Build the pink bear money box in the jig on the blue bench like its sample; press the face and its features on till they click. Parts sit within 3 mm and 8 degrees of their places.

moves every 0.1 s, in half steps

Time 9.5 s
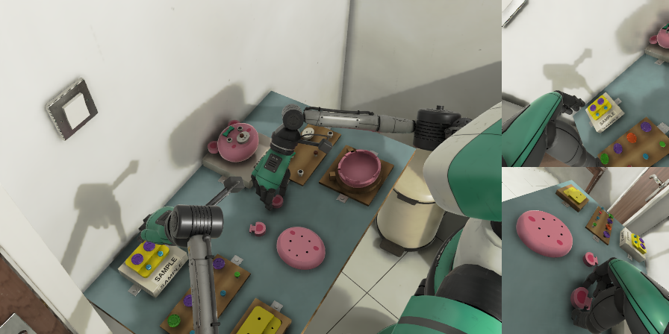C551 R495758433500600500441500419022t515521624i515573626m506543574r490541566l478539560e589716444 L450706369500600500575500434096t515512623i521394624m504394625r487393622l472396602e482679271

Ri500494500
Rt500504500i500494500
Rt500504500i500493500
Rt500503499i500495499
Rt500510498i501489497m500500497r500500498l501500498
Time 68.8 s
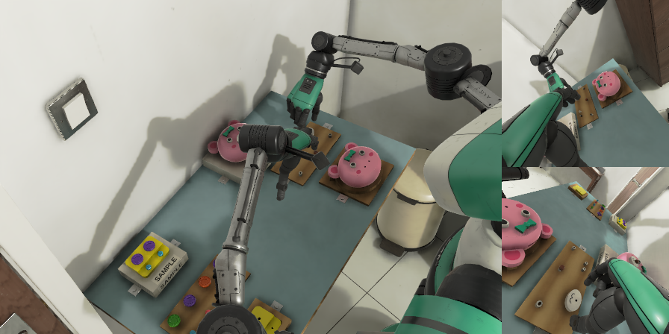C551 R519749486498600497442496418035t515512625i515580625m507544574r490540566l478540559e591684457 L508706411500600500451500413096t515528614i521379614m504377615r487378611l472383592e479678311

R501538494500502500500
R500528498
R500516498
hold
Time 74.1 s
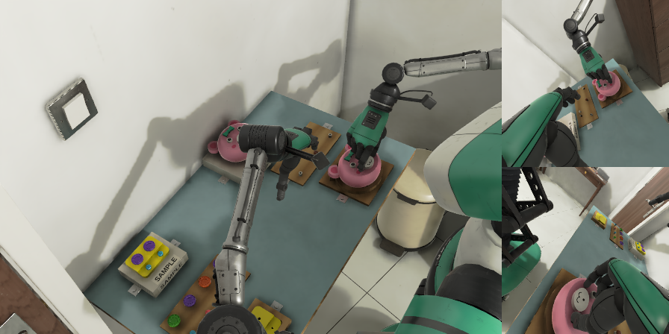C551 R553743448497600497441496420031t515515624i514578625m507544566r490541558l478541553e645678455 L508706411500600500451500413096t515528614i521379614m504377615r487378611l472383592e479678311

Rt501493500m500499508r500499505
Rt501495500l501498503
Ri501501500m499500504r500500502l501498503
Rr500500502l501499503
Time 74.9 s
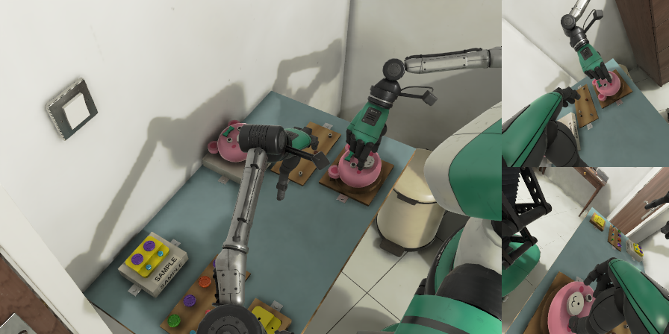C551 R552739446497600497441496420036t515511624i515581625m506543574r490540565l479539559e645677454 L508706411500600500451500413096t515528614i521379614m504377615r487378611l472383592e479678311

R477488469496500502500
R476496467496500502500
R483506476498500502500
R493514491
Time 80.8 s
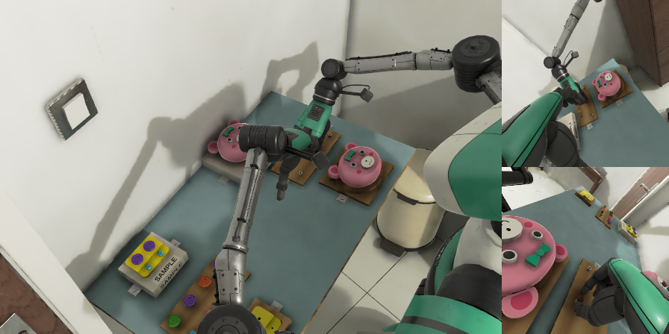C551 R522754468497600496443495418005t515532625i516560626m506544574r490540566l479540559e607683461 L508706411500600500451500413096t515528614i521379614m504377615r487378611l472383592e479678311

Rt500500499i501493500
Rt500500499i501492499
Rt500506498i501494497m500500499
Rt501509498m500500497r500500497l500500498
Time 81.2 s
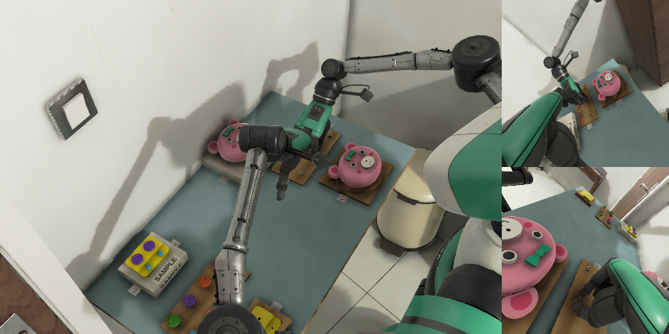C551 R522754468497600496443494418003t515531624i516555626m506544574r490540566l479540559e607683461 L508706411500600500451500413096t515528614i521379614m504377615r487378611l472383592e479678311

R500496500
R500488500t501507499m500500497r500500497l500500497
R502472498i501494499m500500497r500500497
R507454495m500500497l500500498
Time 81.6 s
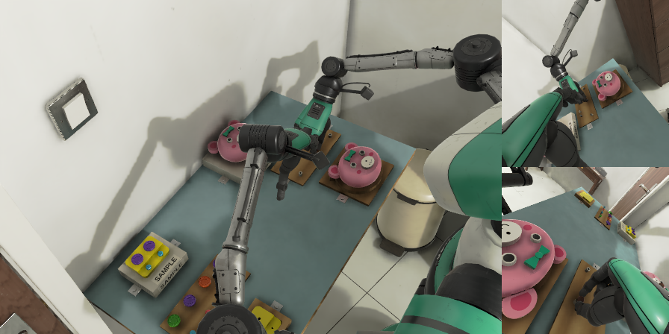C551 R523752468497600496443495418002t515533625i516556626m506544570r490540562l479540556e608682461 L508706411500600500451500413096t515528614i521379614m504377615r487378611l472383592e479678311

R526442483
R554440466m500500498r500501499l500501499e574468502
R578448453
R591460442
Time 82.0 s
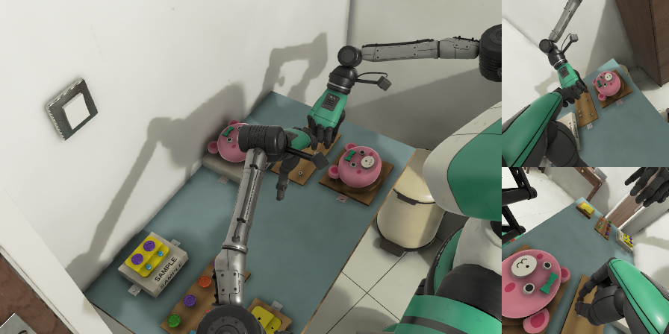C551 R533740462496600496443495418002t515533625i517556626m506544568r490541560l478540555e622676461 L508706411500600500451500413096t515528614i521379614m504377615r487378611l472383592e479679311

R591474440
R583486445
R563498459
R539510474
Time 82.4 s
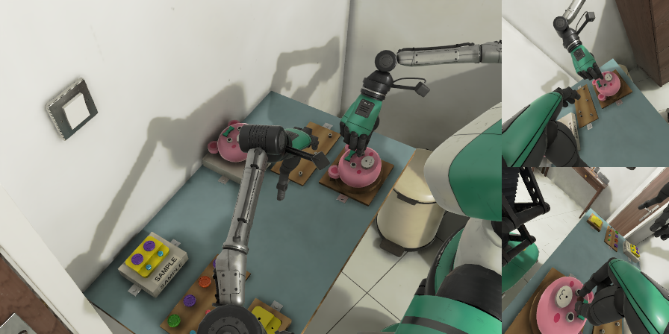C551 R548736451496600497443495418002t515533625i517556626m506544567r490541560l478541555e642677456 L508706411500600500451500413096t515528614i521379614m504377615r487378611l472383592e479679311

R519514488
R507510495
hold
hold
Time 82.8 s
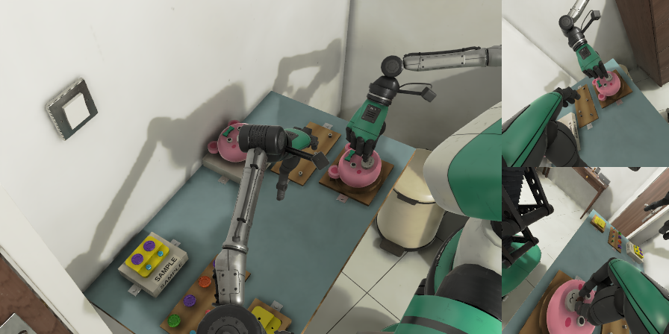C551 R552739449497600496443495418002t515533625i517556626m506544567r490541560l478541555e644677455 L508706411500600500451500413096t515528614i521379614m504377615r487378611l472383592e479679311

hold
R500500498
R498502496
R498504498
R500506498
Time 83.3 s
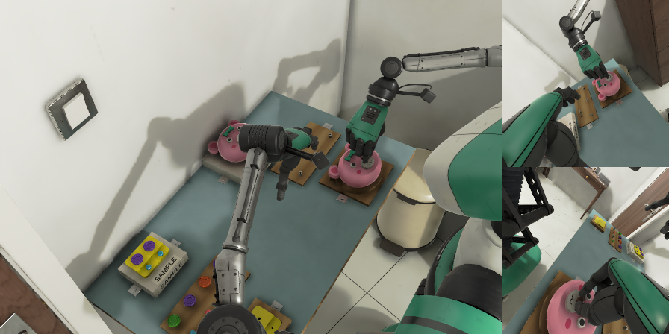C551 R552739448497600496443495418002t515533625i517556626m506544567r490541560l478541555e644678455 L508706411500600500451500413096t515528614i521379614m504377615r487378611l472383592e479679311

R500506500
R500506500
hold
hold
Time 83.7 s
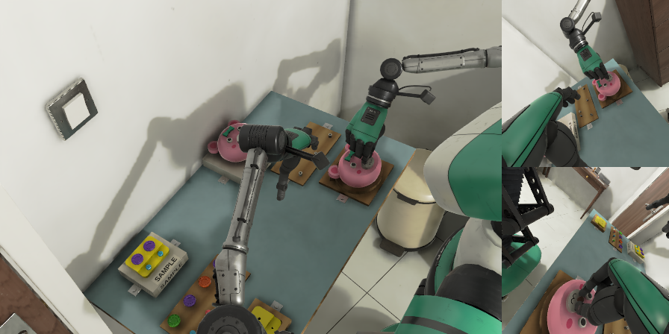C551 R552740448497600496443495418002t515533625i517556626m506544567r490541560l478541555e644678455 L508706411500600500451500413096t515528614i521379614m504377615r487378611l472383592e479679311

R502498500
R502494500
R500494500
R500496502t502507498i500495498r500501499
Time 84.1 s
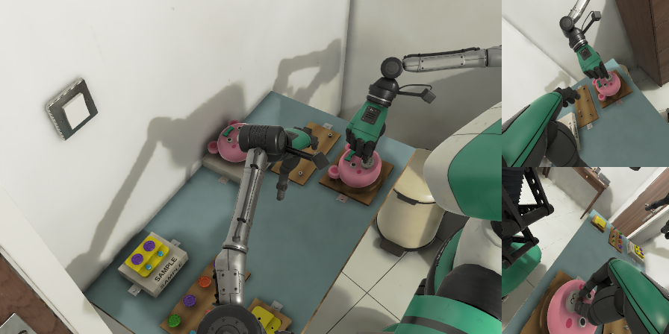C551 R552739448497600496443495418002t515533625i517556626m506544567r490541560l478541555e644678455 L508706411500600500451500413096t515528614i521379614m504377615r487378611l472383592e479679311

R500502502
R500508500
hold
hold
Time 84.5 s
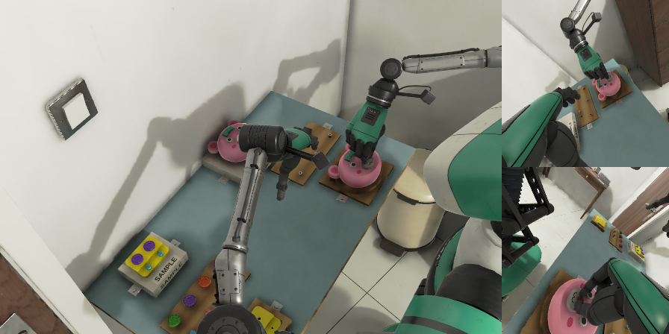C551 R552740449497600496443495418001t516534625i516556626m506544567r490542560l478541555e644678455 L508706411500600500451500413096t515528614i521379614m504377615r487378611l472383592e479679311

hold
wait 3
Rt500504499i501496499
Rt500501500i500499500
Rt500499500i500501500
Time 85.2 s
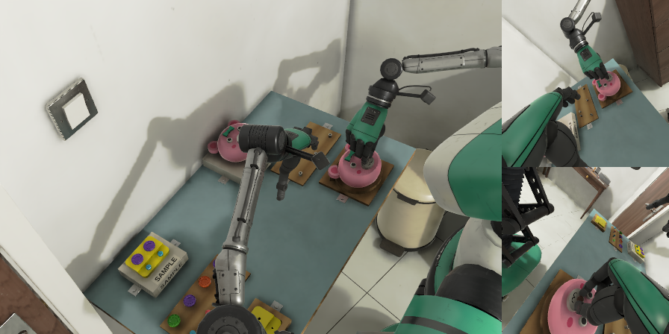C551 R552740449497600496443495418002t516533625i516557626m506544567r490542560l478541555e644678455 L508706411500600500451500413096t515528614i521379614m504377615r487378611l472383592e479679311

Rt500498500i500501500
Rt500498500i500502500
Rt500497500i499503500
Rt500492499i499509499m500500502r500500502l500500501
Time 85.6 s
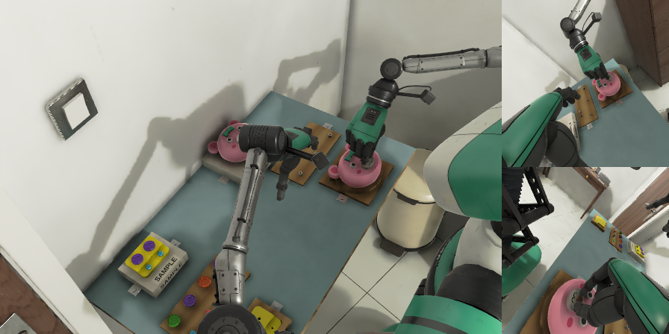C551 R552740449497600496443495418005t516531625i516559626m506544567r490542560l478541555e644678455 L508706411500600500451500413096t515528614i521379614m504377615r487378611l472383592e479679311

Rt499490499m500499503r500498503l500499503
Rm500499504r500499505l501498503
Rt499499500m500499504r500499503l501499503
R500494500t500503500m500500502r500500502l500500502
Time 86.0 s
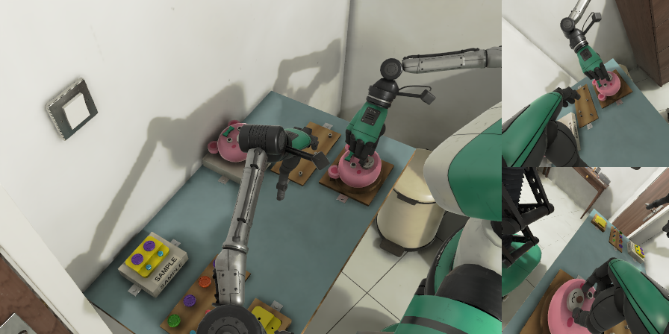C551 R552740449497600496443495418016t515523624i515567625m506543572r490540564l479539558e644678455 L508706411500600500451500413096t515528614i521379614m504377615r487378611l472383592e479679311

R498480498m500500502r500500502
R495472491m500501502l500500501
R486478478498500502500
R483490472
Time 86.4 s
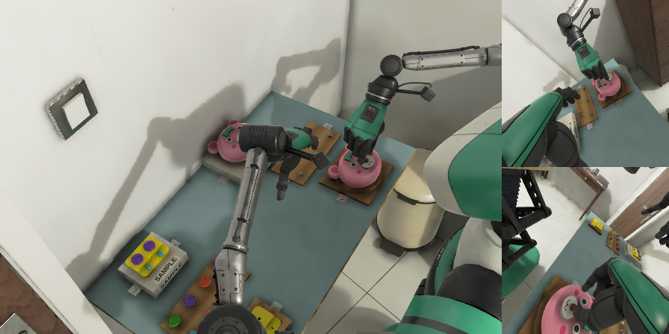C551 R550736446496600495443494418014t516526624i515567625m506544574r490540566l479539559e644677455 L508706411500600500451500413096t515528614i521379614m504377615r487378611l472383592e479679311

R488498481
hold
R500498500498500500500
hold
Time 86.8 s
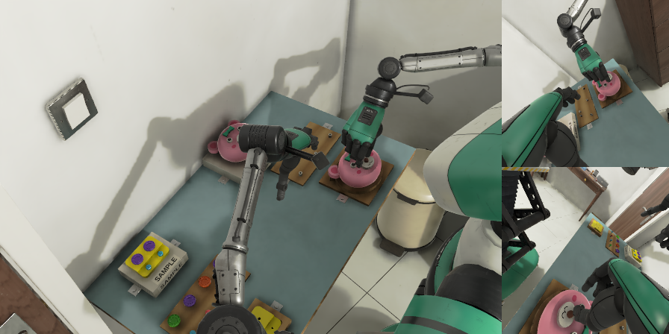C551 R549736444496600494443493418014t516526624i515567625m506544574r490540566l479539559e643677456 L508706411500600500451500413096t515528614i521379614m504377615r487378611l472383592e479679311

hold
R500508500
R500516500
R502518500
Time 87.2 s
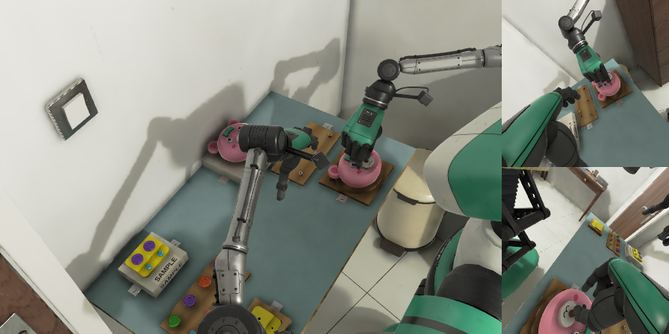C551 R549738444496600494443493418014t516526624i515567625m506544574r490540566l479539559e642677456 L508706411500600500451500413096t515528614i521379614m504377615r487378611l472383592e479679311

R502514502
R502512502t499500501
R502514500t499500501
R502520500
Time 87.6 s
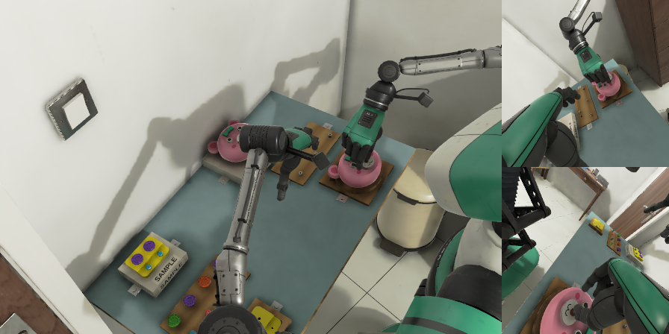C551 R549739444496600495443493418013t516528624i515567625m506544574r490540566l479539559e642678456 L508706410500600500451500413096t515528614i521379614m504377615r487378611l472383592e479679311

R502524502
Rt499498501
R500524500
Rt498496502
hold
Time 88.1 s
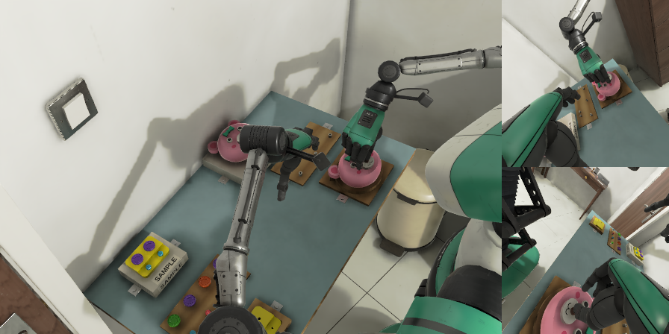C551 R549739445496600496443494418011t516529624i515567625m506544574r490540566l479539559e642678456 L508706410500600500451500413096t515528614i521379614m504377615r487378611l472383592e479679311

R500520500t498491502i500503500
R502500500t497484501i500509500
R502474502t497478500i500512500
R502438514t499480500i500509500
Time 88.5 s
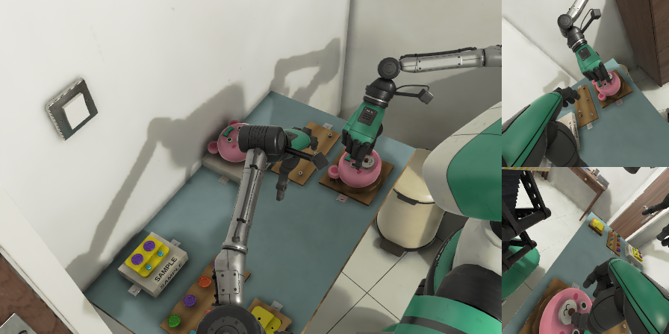C551 R549735445497600494443494418033t513513625i515577625m506544574r490540566l479539559e643678455 L507707411500600500451500413096t515528614i521379614m504377615r487378611l472383592e479679311

R507412525t501495499
R511412529t502504500
R511424529
R509442527500500500500
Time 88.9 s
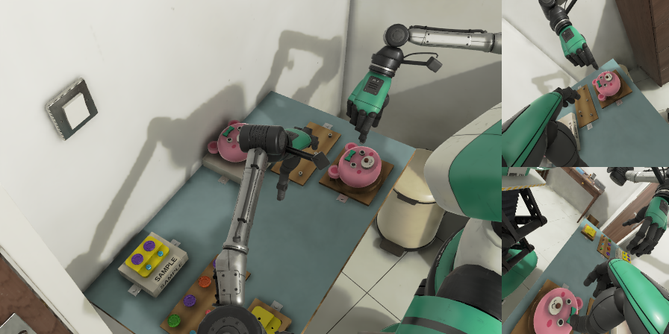C551 R552717451496600494443493418033t515513625i515579625m506544574r490540566l479539559e644676455 L508706411500600500451500413096t515528614i521379614m504377615r487378611l472383592e479679311

R506460521
R503480510
hold
hold
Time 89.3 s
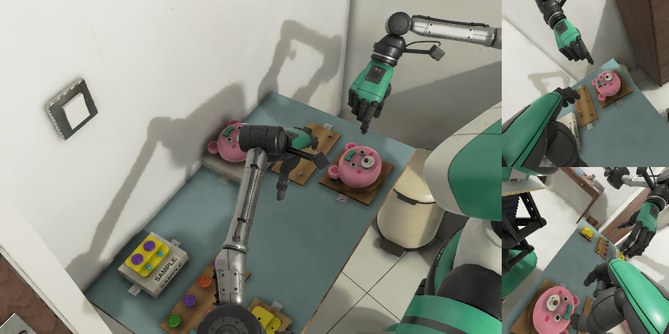C551 R553714453496600494443493418033t515514625i515579625m506544574r490540566l479539559e644675455 L508706411500600500451500413096t515528614i521379614m504377615r487378611l472383592e479679311

hold
hold
hold
hold
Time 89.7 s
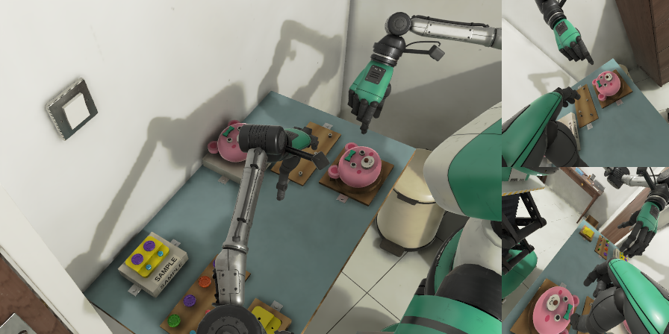C551 R552714453496600494443493418033t515514625i515579625m506544574r490540566l479539559e644675455 L508706411500600500451500413096t515528614i521379614m504377615r487378611l472383592e479679311

hold
hold
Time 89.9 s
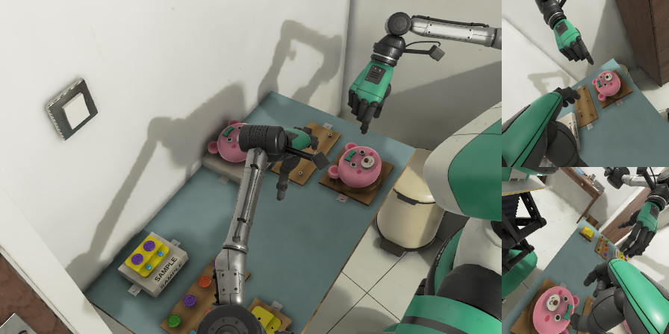C551 R552714453496600494443493418033t515514625i515579625m506544574r490540566l479539559e644675455 L508706411500600500451500413096t515528614i521379614m504377615r487378611l472383592e479679311

hold
hold
hold
R500500500
done
